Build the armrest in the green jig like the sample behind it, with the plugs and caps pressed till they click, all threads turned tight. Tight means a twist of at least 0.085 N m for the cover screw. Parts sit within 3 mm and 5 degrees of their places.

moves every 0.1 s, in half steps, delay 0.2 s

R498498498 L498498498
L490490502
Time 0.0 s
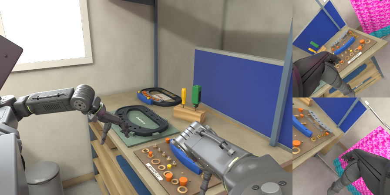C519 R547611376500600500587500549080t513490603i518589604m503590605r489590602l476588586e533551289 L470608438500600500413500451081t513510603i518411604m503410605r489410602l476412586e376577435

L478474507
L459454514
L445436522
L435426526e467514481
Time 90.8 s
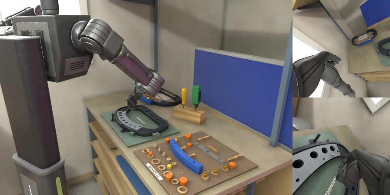C519 R472638575511599509440499580000t514532590i516543592m505537555r492535549l482534545e505571486 L371532606501600500446501416081t513510603i518411604m503410605r489410602l476412586e300520549

R480526491
R492516496502494498500
hold
hold
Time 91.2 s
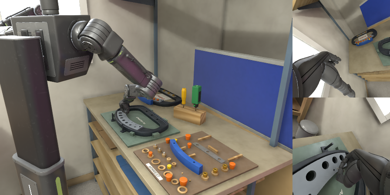C519 R466641573513598511434500575000t514532590i516543592m505537554r492535549l482534544e502572487 L371532606501600501446501416081t513510603i518411604m503410605r489410602l476412586e300520549

R500500496
hold
R500500496502500498500
R500496496508502488500
R500494496515504479500
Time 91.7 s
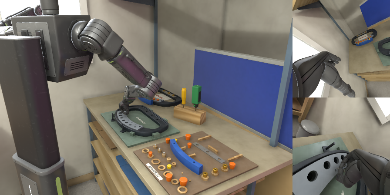C519 R466642573513598512433500574000t514532590i516543592m505537554r492535549l482534544e502573486 L371532606501600501446501416081t513510603i518411604m503410605r489410602l476412586e300520549

R500492496523508469500
R500490496527510465500
R498492496529510463500
R498492498529510461500
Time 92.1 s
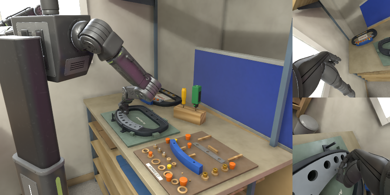C519 R466641573524595519435501576000t514532590i516543592m505537554r492535549l482534544e500576482 L371532606501600500446501416081t513510603i518411604m503410605r489410602l476412586e300520549

R500494498529510461500
R500494498527510461500
R500498496527510461500
R500500496529510461500
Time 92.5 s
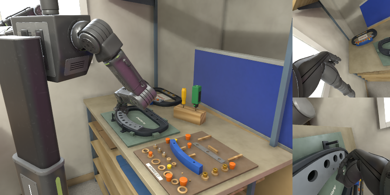C519 R467640573543585531439502579000t514532590i516543592m505537554r492535549l482534544e493583476 L371532606501600501446501416081t513510603i518411604m503410605r489410602l476412586e300520549

R498502496529510461500e441530474
R498504496529510461500
R498506496529510461500
R498508496527508463500
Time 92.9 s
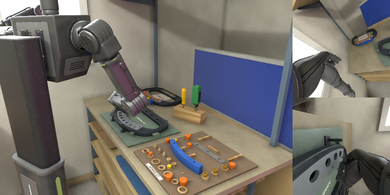C519 R467640573560569539444501583000t514532590i516543592m505537554r492535549l482534544e485587472 L371532606501600501446501416081t513510603i518411604m503410605r489410602l476412586e300520549

R498508496519506473500
R498508496
hold
R500502498502500496500
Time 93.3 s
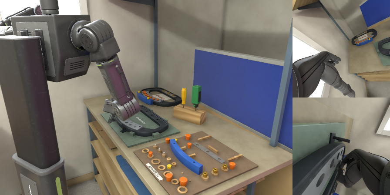C519 R467641573573551544448500586000t514532590i516543592m505537554r492535549l482534544e477590471 L371532606501600501446501416081t513510603i518411604m503410605r489410602l476412586e300520549

hold
hold
hold
hold
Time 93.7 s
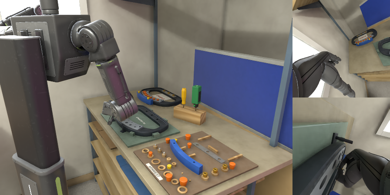C519 R467641573574550545448500586000t514532590i516543592m505537554r492535549l482534544e477590471 L371532606501600501446501416081t513510603i518411604m503410605r489410602l476412586e300520549

R498502494
R496504490
R496506490
R498506494
R500504500
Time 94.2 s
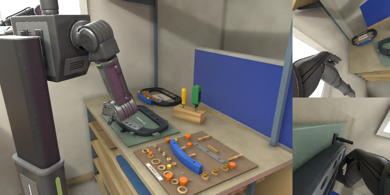C519 R467642572574550545448500586000t514532590i516543592m505537554r492535549l482534544e476590470 L371532606501600501446501416081t513510603i518411604m503410605r489410602l476412586e300520549

R502502502
R502500500
R500500496
R498502494
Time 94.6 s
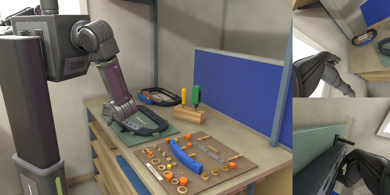C519 R467642573574550545448500586000t514532590i516543592m505537554r492535549l482534544e476590471 L371532606501600501446501416081t513510603i518411604m503410605r489410602l476412586e300520549

hold
R498502494
hold
hold
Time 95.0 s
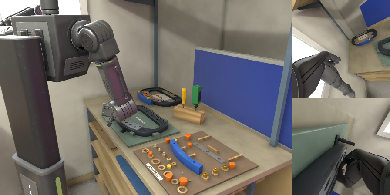C519 R467643572574550545448500586000t514532590i516543592m505537554r492535549l482534544e476591470 L371532606501600501446501416081t513510603i518411604m503410605r489410602l476412586e300520549

hold
R500502496
hold
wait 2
Rt501503498i500497498
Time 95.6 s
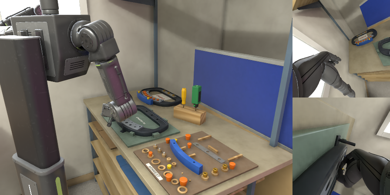C519 R467643572574550545448500586000t514532590i516543592m505537554r492535549l482534544e476591470 L371532606501600501446501416081t513510603i518411604m503410605r489410602l476412586e300520549

Rt500501500i500499500
Rt500499500i500501500
R500500498
Rt500498500i500503500
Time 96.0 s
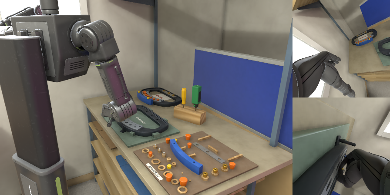C519 R467643572574550545448500586000t514531590i516543592m505537554r492535549l482534544e476591470 L371532606501600501446501416081t513510603i518411604m503410605r489410602l476412586e300520549

Rt500497500i500503500
Rt500494500i499509500m500500501r500500501l500500501
Rt500494500i498512500m500499504l500499503
Rt500497500i498512500m500500505r500497503
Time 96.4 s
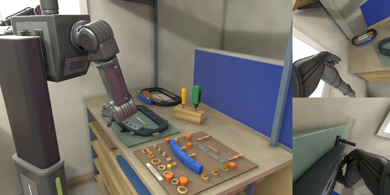C519 R467643572574550545448500586001t514528590i516546591m505537554r492535549l482534544e476591470 L371532606501600501446501416081t513510603i518411604m503410605r489410602l476412586e300520549

Ri498508500m500500505r500498503l500500503
Ri500500501m500500504r500498503l500500502
Rm500500503r500500502
Ri501496500r500500502l500500501
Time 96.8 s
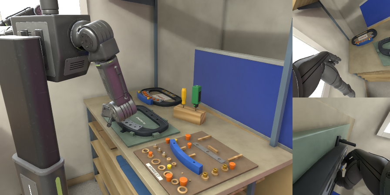C519 R466643572574550545448500586009t514525590i514558591m505537560r492533552l482533548e476591470 L371532606501600500446501416081t513510603i518411604m503410605r489410602l476412586e300520549

Ri500498500l501500501
Rr500501502l501499502
Rt500502499i500497499m500500499r500501501l501500500
Rm500500498r500501499l500500498
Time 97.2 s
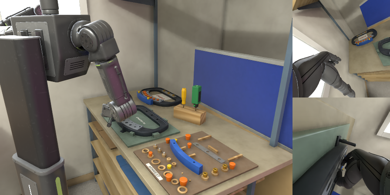C519 R467643572574550545448500586007t514526590i515554592m505537562r492534555l482533550e476591470 L371532606501600501446501416081t513510603i518411604m503410605r489410602l476412586e300520549

Rt500499500i500499500m500500501r500500501l500500501
Ri500501501l500500501
R500496496
R500488496i500501500
R502478494
R502470496498500504500
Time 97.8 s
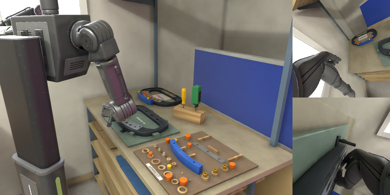C519 R466643572574550545448500586008t514525590i515554592m505537563r492534556l482533550e476591470 L371532606501600501446501416081t513510603i518411604m503410605r489410602l476412586e300520549

R504466496496500510500
R504468498489500522500
R504472500481500533500
R504476500476500541500
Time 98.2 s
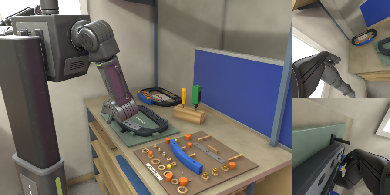C519 R467638572571556543448500586008t514525590i515554592m505537563r492534556l482533550e478590469 L371532606501600501446501416081t513510603i518411604m503410605r489410602l476412586e300520549

R504478500474500545500
R504480500472500545500
R504480500472500547500
R504480502472498547500
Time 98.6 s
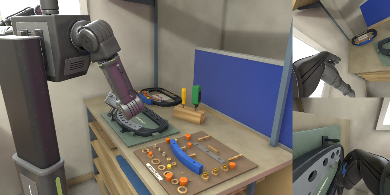C519 R467636572556576534449500586008t514525590i515554592m505537563r492534556l482533550e485588470 L371532606501600501446501416081t513510603i518411604m503410605r489410602l476412586e300520549

R504480500472500547500
R506480502472500547500
R506480500472500547500
R506482502472500547500
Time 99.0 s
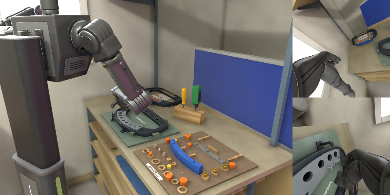C519 R467634572535591521448500586008t514525590i515554592m505537563r492534556l482533550e493583475 L371532606501600501446501416081t513510603i518411604m503410605r489410602l476412586e300520549

R506484500472500547500
R506484502472500549500
R506484500474500547500
R504486500481500535500e521476525
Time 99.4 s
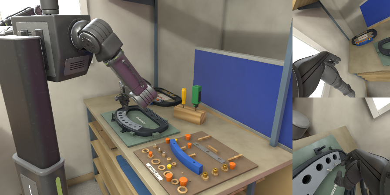C519 R467632572515598509448500586008t514525590i515554592m505537563r492534556l482533550e498578479 L371532606501600501446501416081t513510603i518411604m503410605r489410602l476412586e300520549

hold
hold
hold
hold
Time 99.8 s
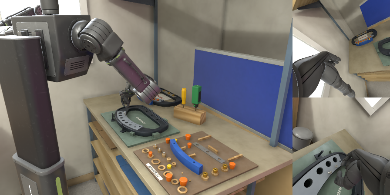C519 R467630572500600500448500586008t514525590i515554592m505537563r492534556l482533550e501575482 L371532606501600501446501416081t513510603i518411604m503410605r489410602l476412586e300520549

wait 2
Rt501498504i499504505m500500503
Rt501491511i500515512m499503518
Rt500477514i501527513m498522536
Rt499472510i503528507m499544538
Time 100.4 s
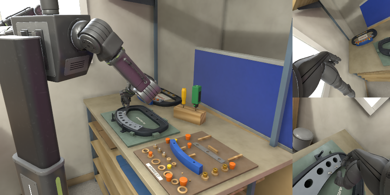C519 R467630572500600500448500586012t515522594i514559597m505536567r492534556l482533550e501575482 L371532606501600501446501416081t513510603i518411604m503410605r489410602l476412586e300520549

Rt498475503i505520501m500545525
Ri505509499m502531508
Rt499493499m501517501
Ri501502500m501509500
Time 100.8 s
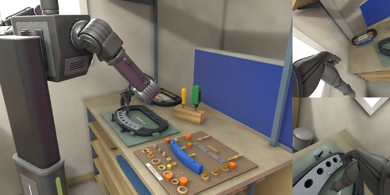C519 R467630572500600500448500586080t513492603i519588604m505583605r492534556l482533550e501575482 L371532606501600501446501416081t513510603i518411604m503410605r489410602l476412586e300520549

hold
Rt500499500
Rt500499500
hold
hold
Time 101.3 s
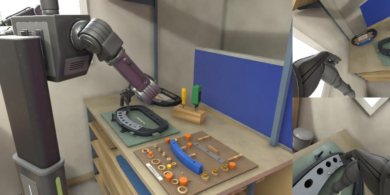C519 R467630572500600500448500586080t513490603i520590604m505590605r492534556l482533550e501575482 L371532606501600501446501416081t513510603i518411604m503410605r489410602l476412586e300520549

R500518496t500509501i500492501m500495500
R498536494t500511501i500487501m500489500
R496548492t500511501i500486501m500489500
R496546492t500511500i500488500m500489500
R498538494t500512500i500488500m500488500
